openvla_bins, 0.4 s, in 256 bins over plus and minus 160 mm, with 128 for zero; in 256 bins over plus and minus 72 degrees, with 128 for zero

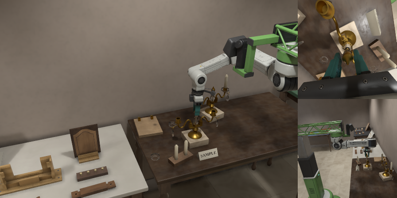R 285 76 1770, 2 87 49, 5 49 -87, 34. Base. Camera 1947, -3 -87 -49

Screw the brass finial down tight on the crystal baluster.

128 128 128 128 128 128 0 128 128 128
